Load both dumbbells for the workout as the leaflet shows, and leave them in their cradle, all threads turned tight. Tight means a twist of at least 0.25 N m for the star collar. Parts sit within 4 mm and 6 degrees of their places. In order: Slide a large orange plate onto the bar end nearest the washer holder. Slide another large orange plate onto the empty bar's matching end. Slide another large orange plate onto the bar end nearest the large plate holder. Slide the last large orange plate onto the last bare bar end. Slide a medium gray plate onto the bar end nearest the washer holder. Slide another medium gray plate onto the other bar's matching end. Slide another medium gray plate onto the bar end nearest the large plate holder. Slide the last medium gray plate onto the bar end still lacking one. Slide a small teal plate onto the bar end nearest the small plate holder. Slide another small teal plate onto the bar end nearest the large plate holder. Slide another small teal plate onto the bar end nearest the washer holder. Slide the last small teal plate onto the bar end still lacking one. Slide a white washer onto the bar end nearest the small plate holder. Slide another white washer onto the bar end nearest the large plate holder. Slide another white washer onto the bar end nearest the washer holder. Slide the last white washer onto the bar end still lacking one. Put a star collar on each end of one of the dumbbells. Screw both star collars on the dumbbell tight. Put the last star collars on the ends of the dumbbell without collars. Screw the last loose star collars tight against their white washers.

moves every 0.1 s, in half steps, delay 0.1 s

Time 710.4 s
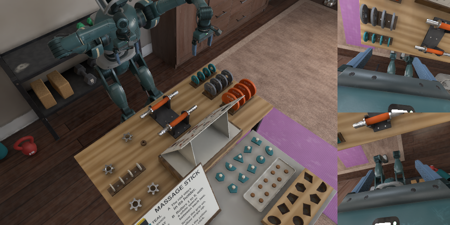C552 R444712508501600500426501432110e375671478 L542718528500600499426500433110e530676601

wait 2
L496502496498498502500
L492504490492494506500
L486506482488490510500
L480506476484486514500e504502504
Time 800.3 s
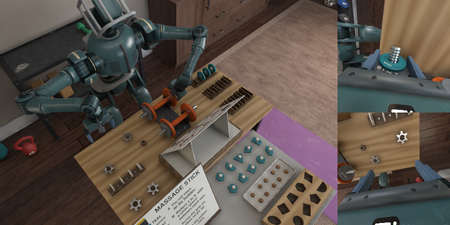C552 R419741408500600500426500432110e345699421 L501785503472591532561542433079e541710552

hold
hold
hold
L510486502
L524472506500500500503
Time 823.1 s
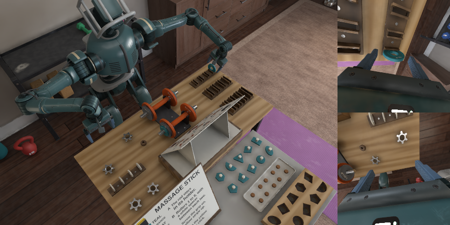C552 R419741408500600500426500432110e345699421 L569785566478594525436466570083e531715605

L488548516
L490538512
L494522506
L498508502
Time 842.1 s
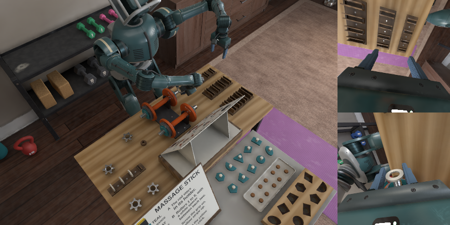C552 R512784514461582543555558440044e468712464 L570741546500600500433500574080e565700620

hold
hold
R492500498
R486500496
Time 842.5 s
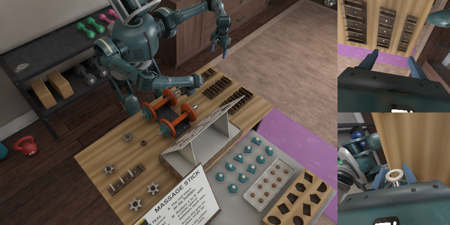C552 R512784514461582543555558439044e468712463 L570741546500600500433500574080e565700620

R486500492
R490500492
R490500492
R490500492
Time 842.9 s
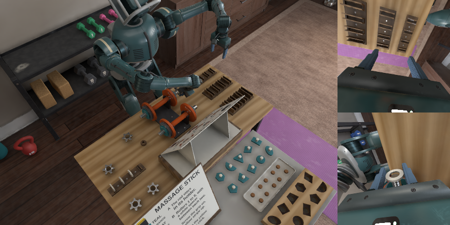C552 R509784512461582543555558439044e466712461 L570741546500600500433500574080e565700620

R494500494
hold
hold
R486500486
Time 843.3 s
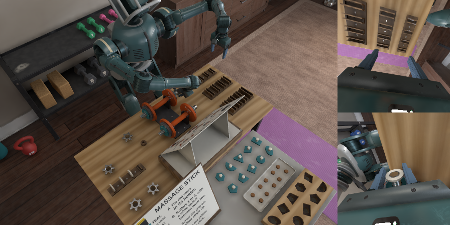C552 R509784511461582543555558439044e465711460 L570741546500600500433500574080e565700620

R472500474
R470500472
R478500480
R488500490
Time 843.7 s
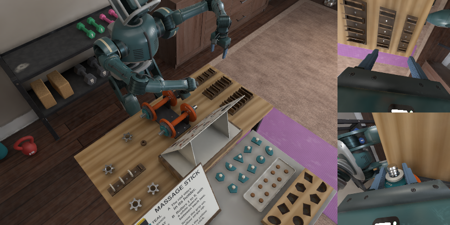C552 R503784506461582543555558439044e460710456 L570741546500600500433500574080e565700620

R496500496500498500514
hold
hold
hold
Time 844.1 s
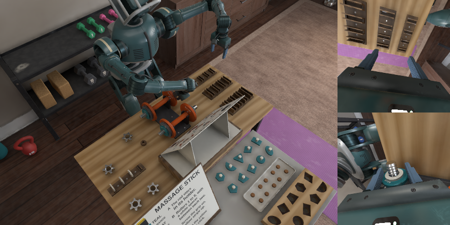C552 R503784506461582542555558440058e460710456 L570741546500600500433500574080e565700620

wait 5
R498502498
hold
hold
R498500498500500500500
R500496498
R512476490
R530450478
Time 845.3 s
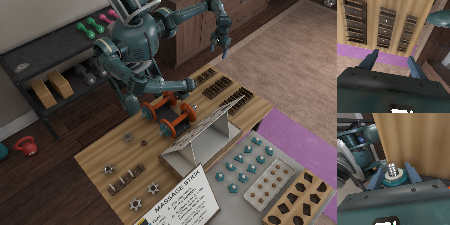C552 R503784506462582543555558440058e460710455 L570741546500600500433500574080e565700620

R548426468498500498500
R556412462496500498500
R548414450494500496500
R528426436494500494500
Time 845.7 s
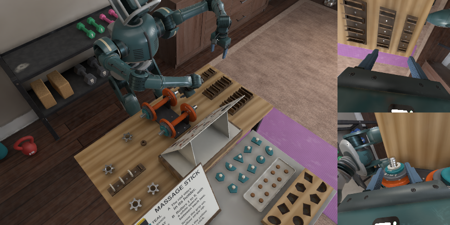C552 R513767498463583541556556438058e462702459 L570741546500600500433500574080e565700620

R498448416492500492500
R473468402490500490500
R451490396490500490500
R437504392488500490500
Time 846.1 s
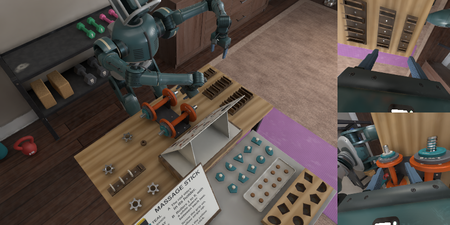C552 R511757479468588536559548435058e452696453 L570741546500600500433500574080e565700620

R431510392488500490500
R431510394488500490500
R429512392486500490500
R431510394488500490500
